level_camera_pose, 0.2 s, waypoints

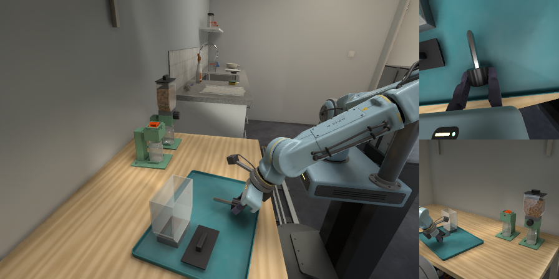R 100 408 464, -48 86 15, 32 2 95, 31. Camera 1291, 2 43 90, 100 -4 0
R525602366452586515532502595031

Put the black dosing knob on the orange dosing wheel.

R517589384452586515532501595000
